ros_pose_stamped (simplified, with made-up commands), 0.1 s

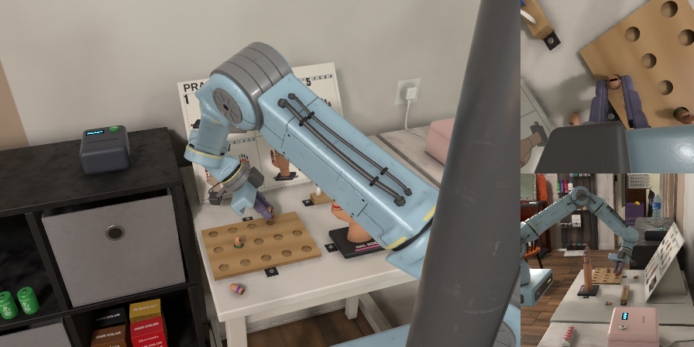R 547 135 43, -25 -59 -77, -93 38 1, 17. Base. Camera -216 359 608, 83 -23 -51, -28 -96 -3
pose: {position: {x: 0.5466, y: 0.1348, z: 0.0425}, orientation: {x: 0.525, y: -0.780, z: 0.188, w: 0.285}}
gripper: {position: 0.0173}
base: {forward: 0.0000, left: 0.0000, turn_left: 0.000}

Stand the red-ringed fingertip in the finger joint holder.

pose: {position: {x: 0.5458, y: 0.1342, z: 0.0410}, orientation: {x: 0.525, y: -0.780, z: 0.188, w: 0.285}}
gripper: {position: 0.0078}
base: {forward: 0.0000, left: -0.0001, turn_left: 0.000}
